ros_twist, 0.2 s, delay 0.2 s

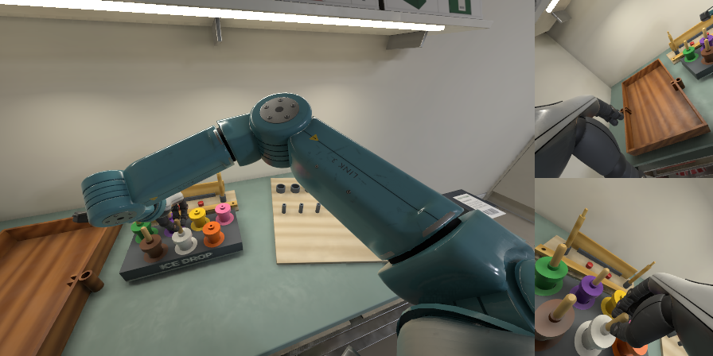R 579 -71 141, 5 -4 -100, 73 -68 7, 4, tips 15 37 124, 24 56 125, 6 55 125. L 389 391 315, 0 0 -100, -100 0 0, 96, tips 15 12 123, 21 -106 124, 4 -106 125. Base. Head -38 33. Camera 171 -55 503, 66 -52 -54, -62 -79 0

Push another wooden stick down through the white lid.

right_twist: {linear: {x: 0.000, y: 0.000, z: 0.000}, angular: {x: 0.00, y: 0.00, z: 0.00}}
right_gripper: {position: 0.000}
right_thumb: {thumb_x: 0.000, thumb_y: 0.000, thumb_z: 0.000}
right_index: {index_x: 0.000, index_y: 0.000, index_z: 0.000}
right_middle: {middle_x: 0.000, middle_y: 0.000, middle_z: 0.000}
left_twist: {linear: {x: 0.000, y: 0.000, z: 0.000}, angular: {x: 0.00, y: 0.00, z: 0.00}}
left_gripper: {position: 0.096}
left_thumb: {thumb_x: 0.000, thumb_y: 0.000, thumb_z: 0.000}
left_index: {index_x: 0.000, index_y: 0.000, index_z: 0.000}
left_middle: {middle_x: 0.000, middle_y: 0.000, middle_z: 0.000}
cmd_vel: {linear: {x: 0.000, y: 0.000}, angular: {z: 0.00}}
head: {pan: 0.00, tilt: 0.00}
